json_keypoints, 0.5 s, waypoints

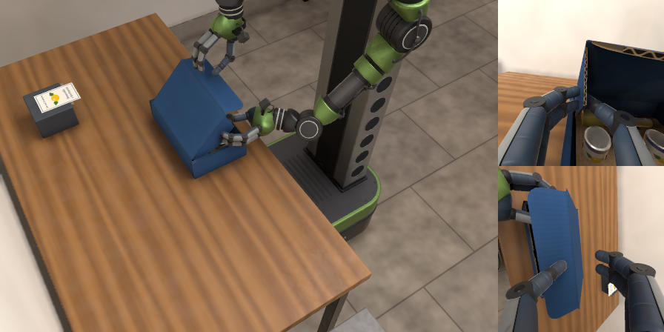R 428 -7 235, 63 18 -75, 77 0 64, 42, tips 0 -30 146, 12 29 146, -12 29 147. L 458 114 111, 100 -6 5, -6 -100 4, 0, tips 0 6 144, 12 -9 144, -12 -8 145. Base. Camera 857 865 1099, -32 -51 -80, -85 53 1
{"right": {"points": [352.4, -28.2, 325.3, 404.7, -6.7, 215.0, 451.9, -6.7, 254.7], "thumb": [0.0, -29.9, 145.6], "index": [11.5, 29.0, 146.5], "middle": [-11.5, 28.8, 146.7]}, "left": {"points": [338.5, 121.2, 105.5, 457.5, 104.2, 111.8, 458.7, 124.2, 110.9], "thumb": [0.0, 6.2, 143.9], "index": [11.5, -8.9, 144.2], "middle": [-11.5, -7.7, 145.1]}, "base": [0.0, 0.0, 0.000]}

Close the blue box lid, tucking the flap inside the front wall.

{"right": {"points": [347.9, -26.2, 298.9, 400.0, -4.7, 188.5, 447.5, -4.7, 228.4], "thumb": [0.0, -29.6, 145.7], "index": [11.5, 29.1, 146.7], "middle": [-11.5, 28.9, 146.7]}, "left": {"points": [338.8, 121.5, 105.3, 457.8, 104.3, 111.1, 459.1, 124.3, 110.1], "thumb": [0.0, -14.9, 131.8], "index": [11.5, -4.7, 142.9], "middle": [-11.5, 16.2, 132.1]}, "base": [0.2, 0.3, 0.000]}
